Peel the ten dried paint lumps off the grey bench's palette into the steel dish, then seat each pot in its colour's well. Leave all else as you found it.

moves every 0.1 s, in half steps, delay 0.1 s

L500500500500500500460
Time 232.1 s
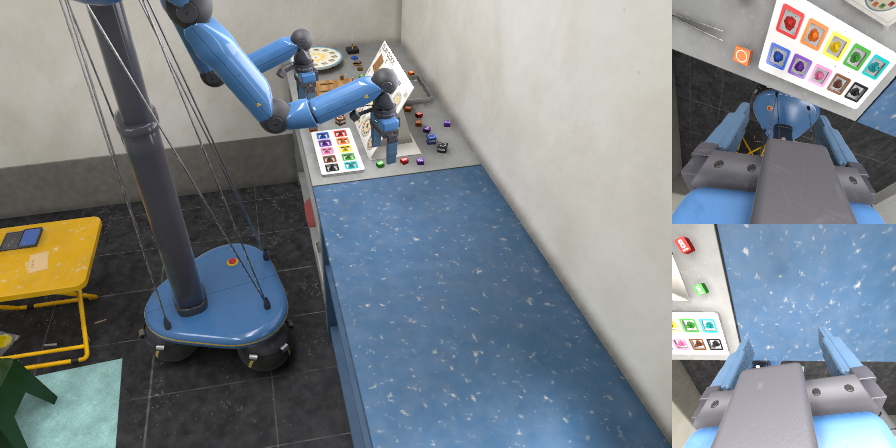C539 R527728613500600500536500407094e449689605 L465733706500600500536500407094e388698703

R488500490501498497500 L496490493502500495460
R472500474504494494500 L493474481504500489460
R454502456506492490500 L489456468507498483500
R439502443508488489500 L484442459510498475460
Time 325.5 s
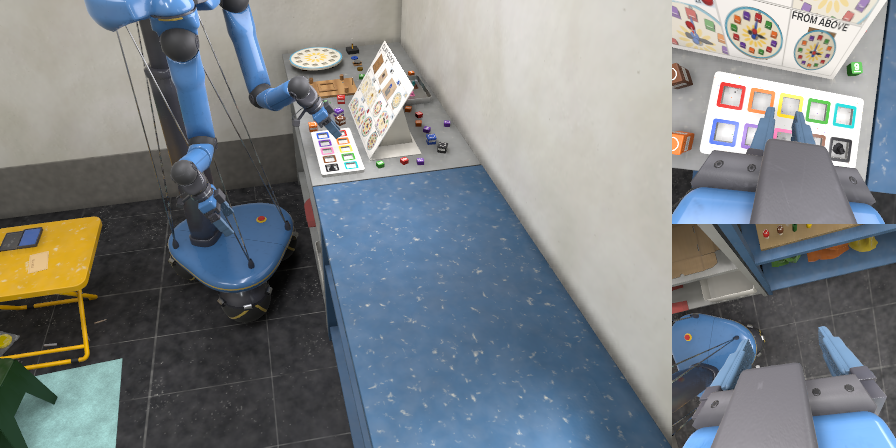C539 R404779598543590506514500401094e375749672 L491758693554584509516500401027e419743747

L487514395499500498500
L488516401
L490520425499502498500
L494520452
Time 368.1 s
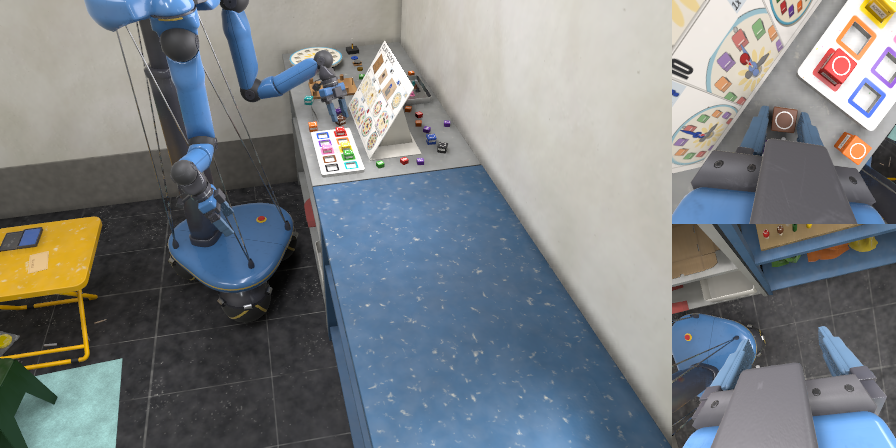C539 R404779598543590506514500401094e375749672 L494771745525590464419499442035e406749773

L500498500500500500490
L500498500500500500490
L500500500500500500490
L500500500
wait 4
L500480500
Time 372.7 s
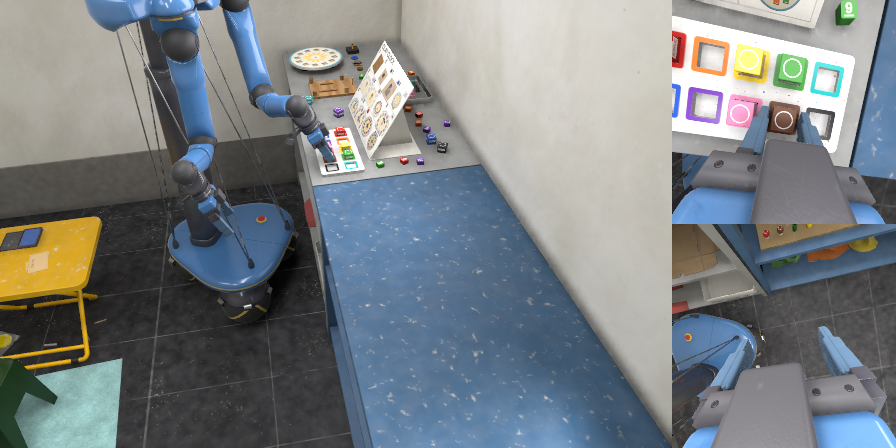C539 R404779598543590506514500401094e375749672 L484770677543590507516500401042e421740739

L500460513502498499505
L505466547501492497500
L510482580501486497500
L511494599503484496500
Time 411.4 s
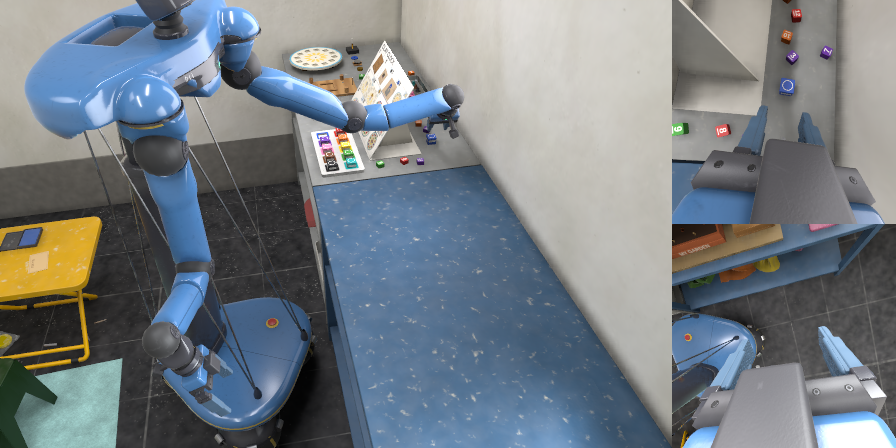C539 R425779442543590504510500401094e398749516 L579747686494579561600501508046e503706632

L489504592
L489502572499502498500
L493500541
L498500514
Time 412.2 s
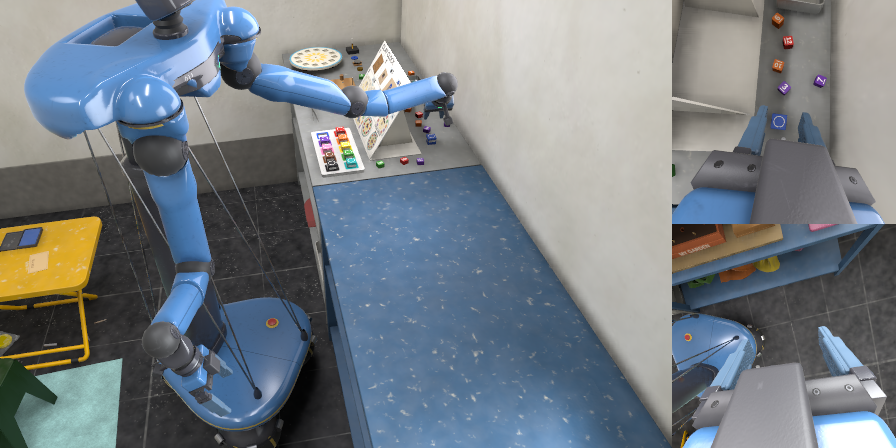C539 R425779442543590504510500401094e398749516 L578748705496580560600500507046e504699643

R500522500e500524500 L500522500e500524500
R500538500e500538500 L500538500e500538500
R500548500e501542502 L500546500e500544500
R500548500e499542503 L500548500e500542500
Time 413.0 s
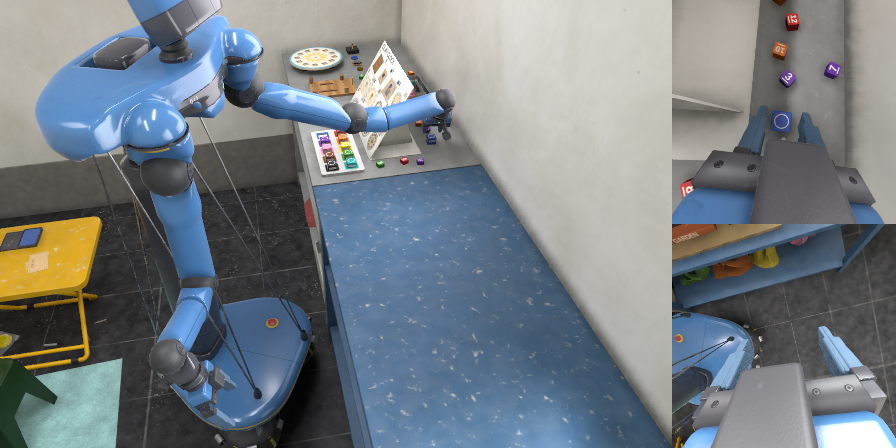C539 R425794442543590504510500401094e398763516 L577763705496580560600500507046e504714643

R498500501
hold
hold
L498524496500498500500
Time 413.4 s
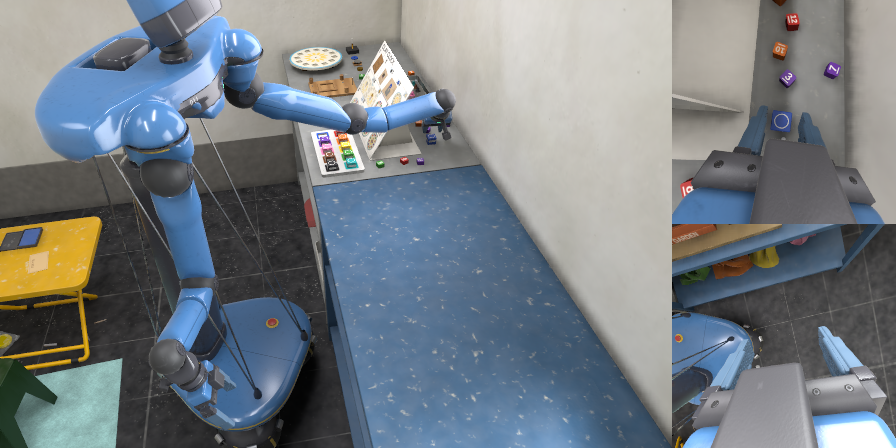C539 R425794442543590504510500401094e398763516 L577762705496580560600500507046e504714643

L497544495
L498538496500498500500
L500522500500498500460
L502510499500500500460
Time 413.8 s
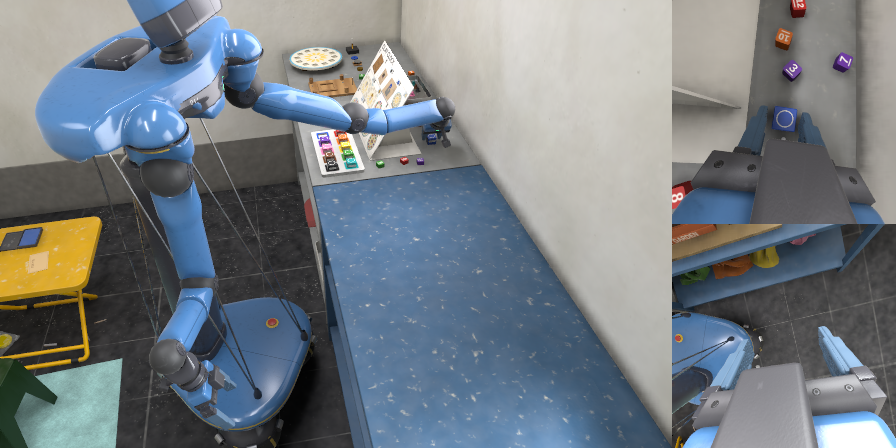C539 R425794442543590504510500401094e398763516 L577770704495580560600500508046e505713643

L500506500500500500460
L500502500
L500500500500500500467
hold
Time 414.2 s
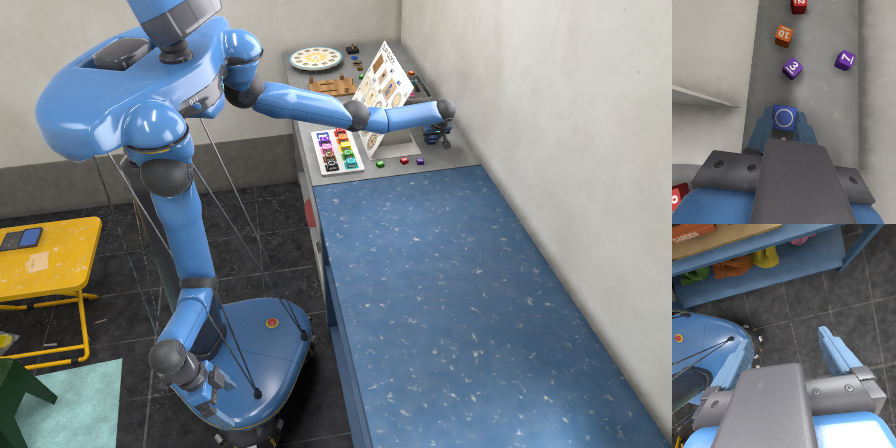C539 R425794442543590504510500401094e398763516 L577771704495580560600500508032e505712643

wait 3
L500480500
L500458496500502500500
L506446471500512500500
L511444441500522500500
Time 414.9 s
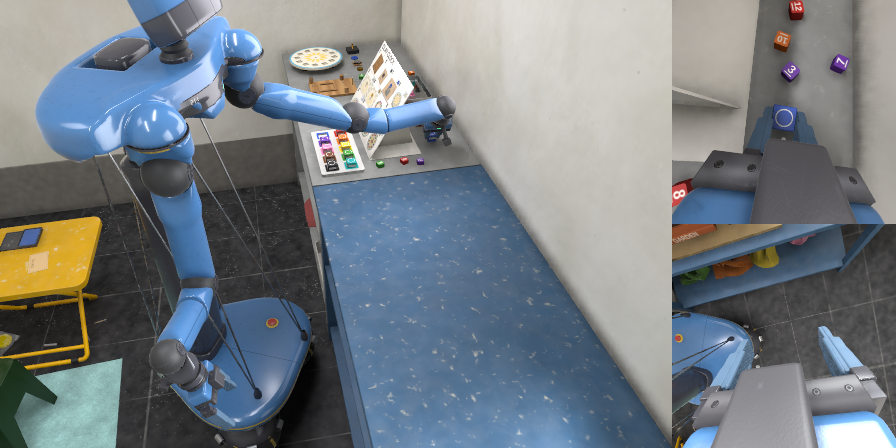C539 R425794442543590504510500401094e398763516 L577766704495580560600500507032e504714643

L511458417500526500500
L505474402500526500500
L488484401500526500500
R500500500 L468486407500526500500
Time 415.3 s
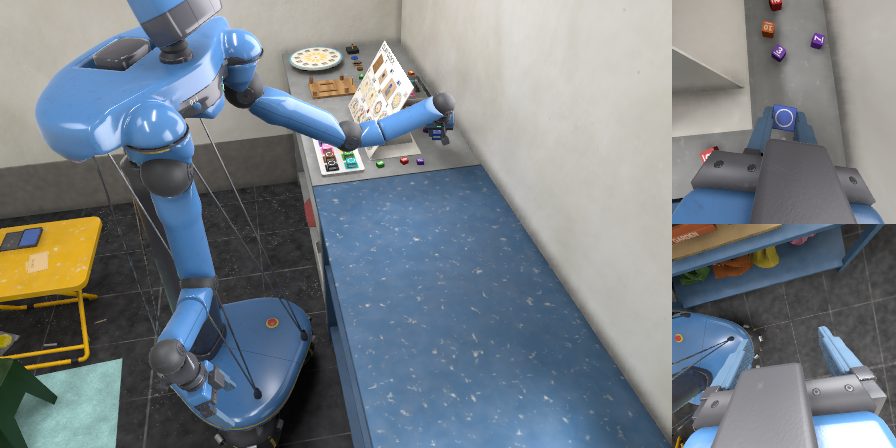C539 R425794442543590504510500401094e398763516 L580757687507580560599499489032e499726634

L445488420501526502500
L425492434501526502500
L414496451500526500500
L406498466500526500500
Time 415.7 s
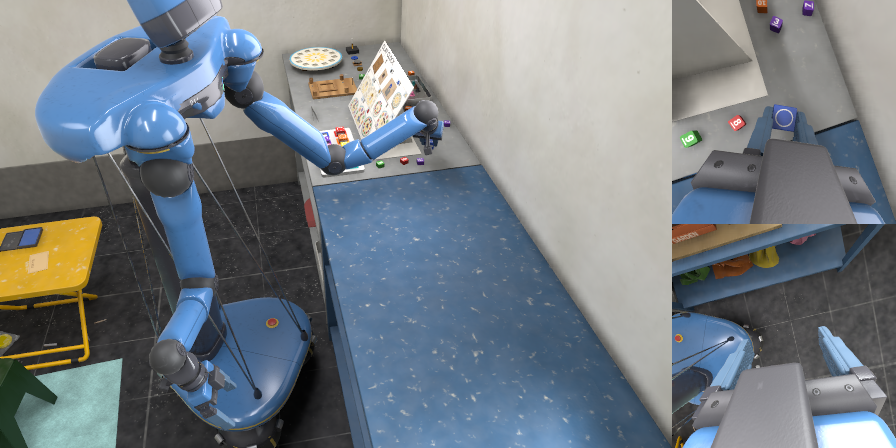C539 R425794442543590504510500401094e398763516 L568754668520580557595500468032e486742625

L401500479501526502500
L399502489501526502500
L398504501498526501500
L399506512498526501500
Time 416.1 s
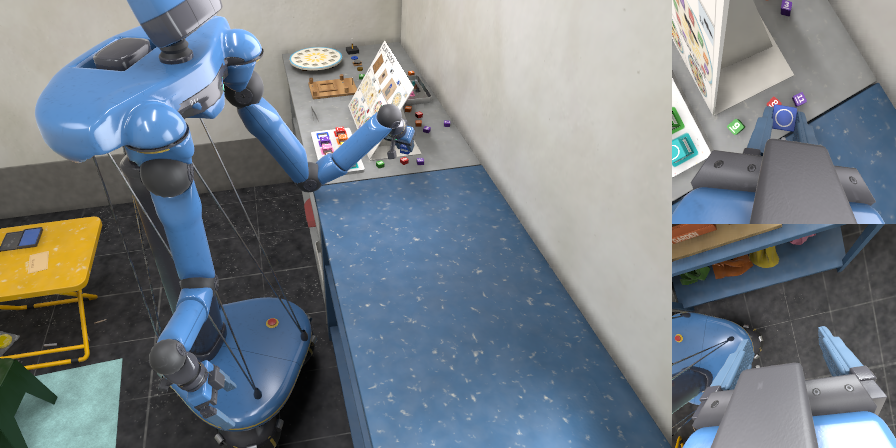C539 R425794442543590504510500401094e398763516 L547754662531579552586500449032e465755623

L401506526501526502500
L407506537501526502500
L413508549500524500500
L418508560500524500500
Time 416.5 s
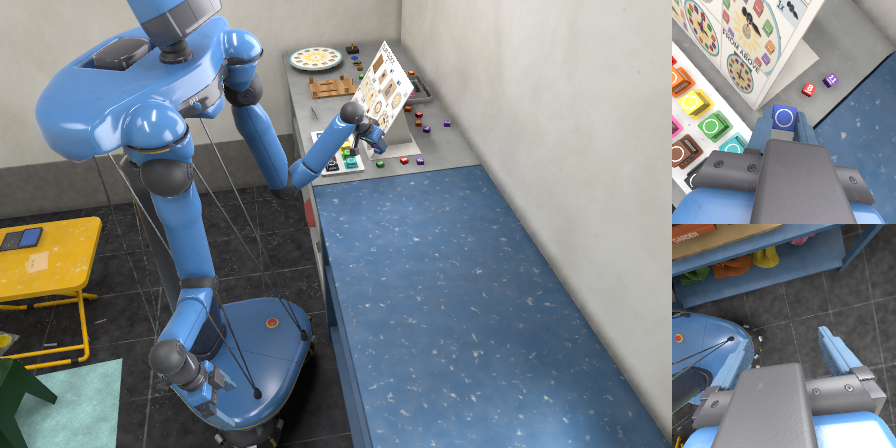C539 R425794442543590504510500401094e398763516 L525755667541580544573500432032e445761623

L424508568500526500500
L431508574502526499500
L435508576503526501500
L436508578501526502500
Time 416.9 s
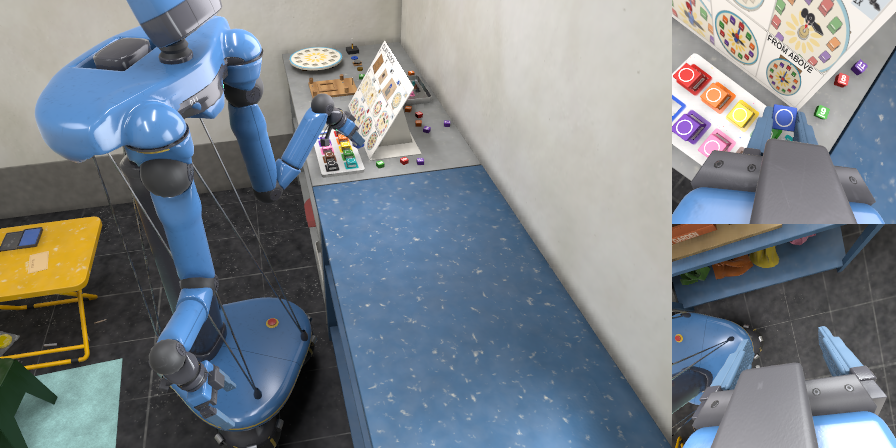C539 R425794442543590504510500401094e398763516 L508756681550579535558499419032e433763622

L436508578501526502500
L436508578501526502500
L436508578500526500500
L435508576500526500500
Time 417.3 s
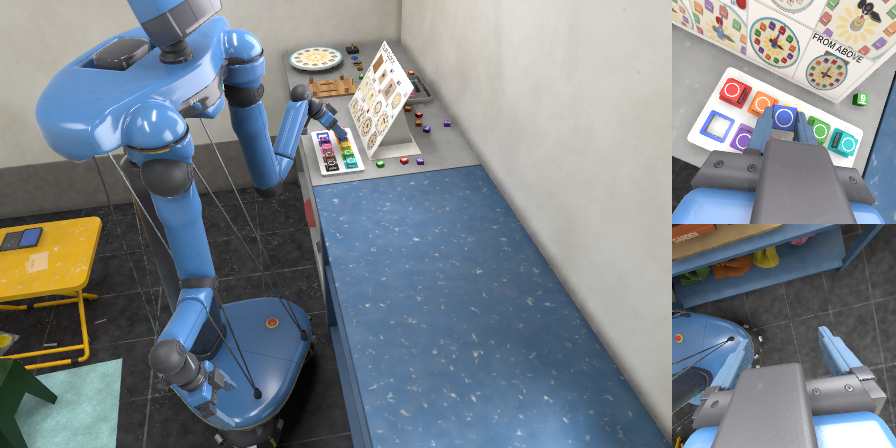C539 R425794442543590504510500401094e398763516 L493758699556579524540500408032e434762629

L437512575501526502500
L440516569501524502500
L460528546500518500500
L482536522500512500500
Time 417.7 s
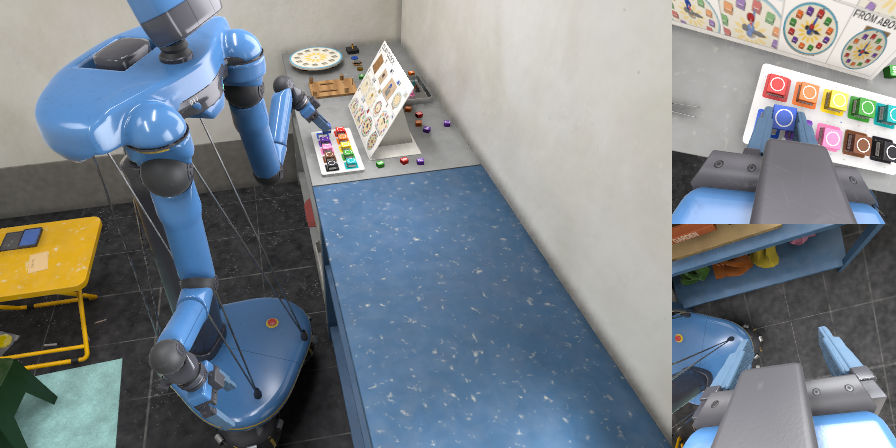C539 R425794442543590504510500401094e398763516 L479761715560579512521499402032e432759643

L495524507
L500506500
hold
hold
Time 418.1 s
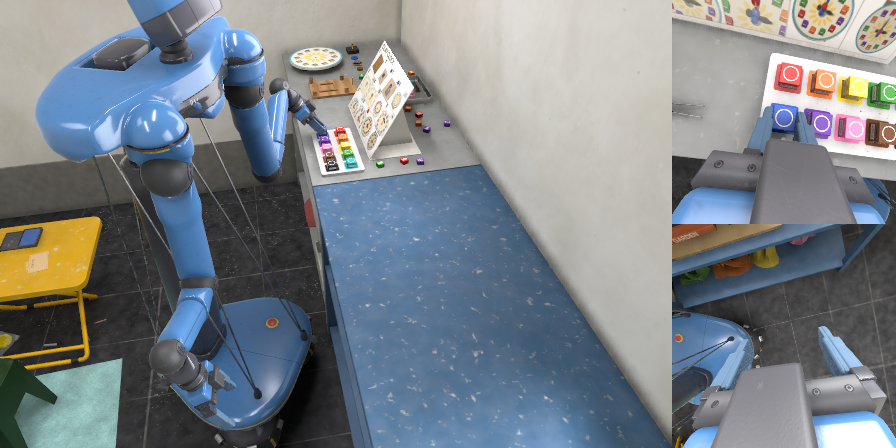C539 R425794442543590504510500401094e398763516 L477766718560579509515500401032e432759644

L502502499
L502504499501500502500
L501508497
L501510497
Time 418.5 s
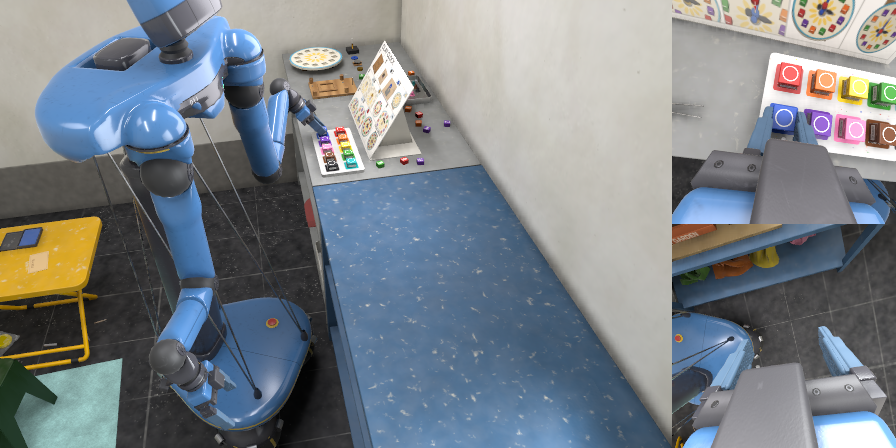C539 R425794442543590504510500401094e398763516 L477766718560580509516500401032e432759644

L500512500
L500512500
L500506500
L500502500
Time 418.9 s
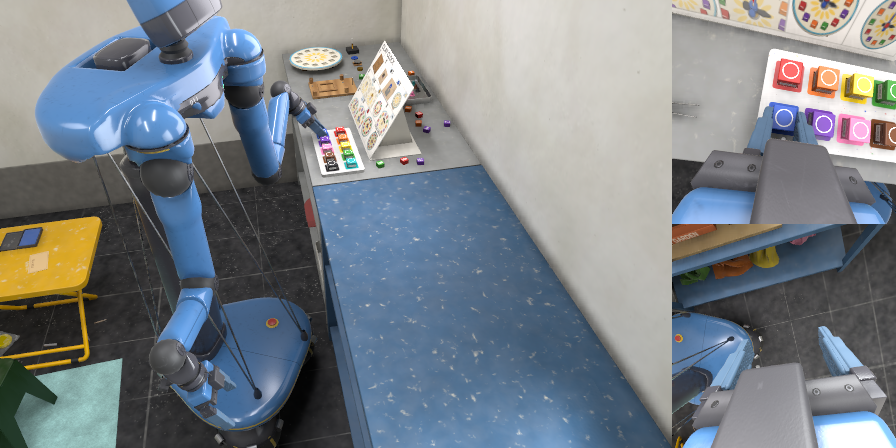C539 R425794442543590504510500401094e398763516 L477769718560580509516500401032e432759642

L500502500500500500500
hold
L500502500500500500510
L500502500500500500509
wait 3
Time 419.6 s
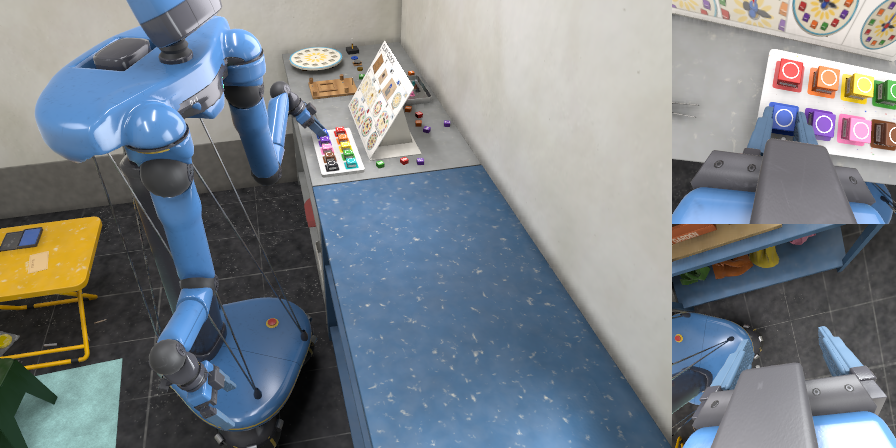C539 R425794442543590504510500401094e398763516 L477769718560579510516500401034e431760642

hold
L500496500
L500480500
L500460504500500500540
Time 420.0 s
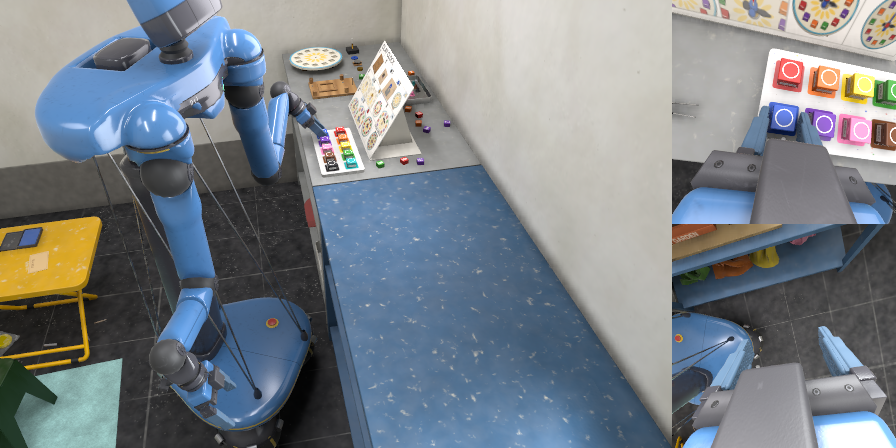C539 R425794442543590504510500401094e398763516 L477769718560579510516500401041e431760642

L497440521501500497540
L495430540501500493540
L492434557500500491540
L489440570500500491540
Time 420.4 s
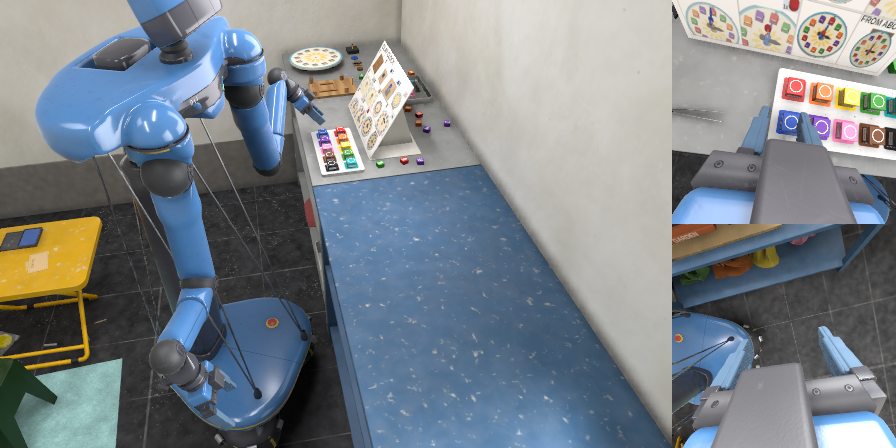C539 R425794442543590504510500401094e398763516 L476755724563577510516500401041e432756651

L490446571502500490540
L491450569503500492540
L494460552502500495540
L495472536500500496540
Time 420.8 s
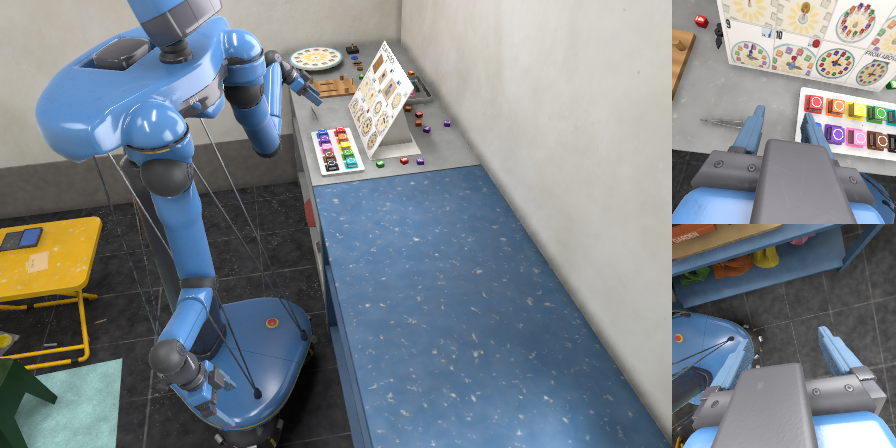C539 R425794442543590504510500401094e398763516 L474743739568573511515500401060e431748667

L497488517501500497526
L500496504
hold
hold
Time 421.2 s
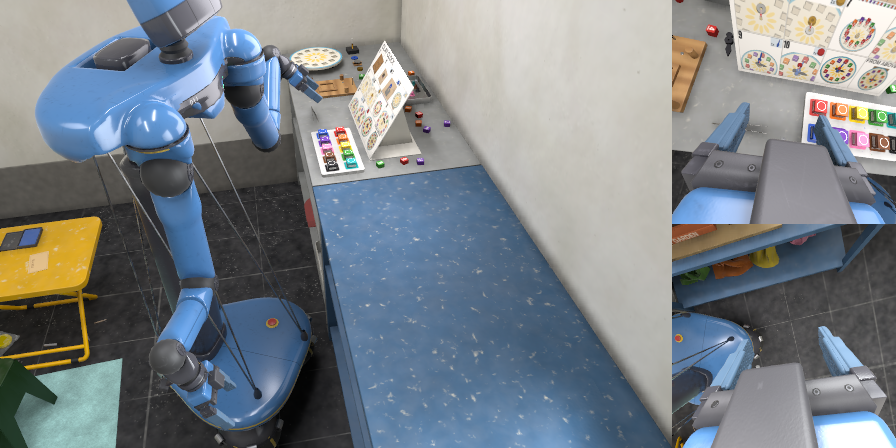C539 R425794442543590504510500401094e398763516 L474741743569572511515500401094e430745671

hold
hold
hold
hold
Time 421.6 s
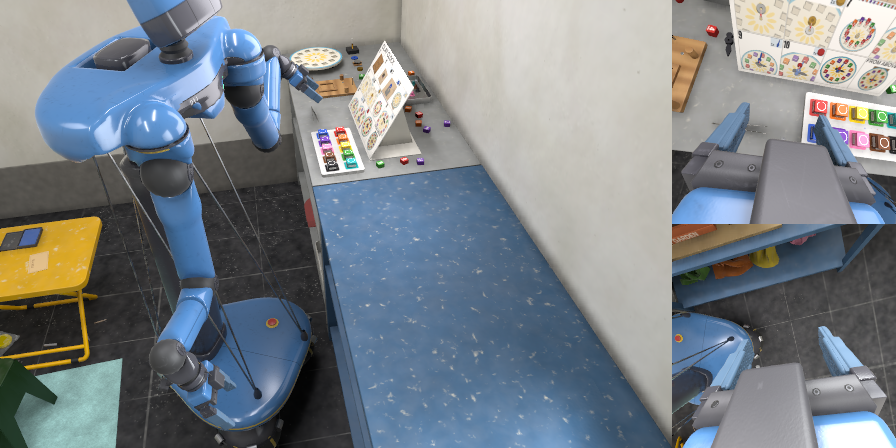C539 R425794442543590504510500401094e398763516 L474741743569572511515500401094e430745671

hold
hold
hold
hold
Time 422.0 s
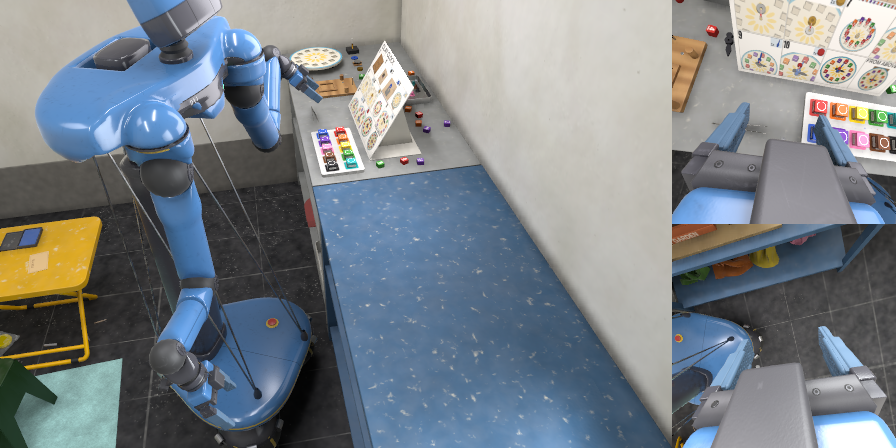C539 R425794442543590504510500401094e398763516 L474741743569572511515500401094e430745671

done
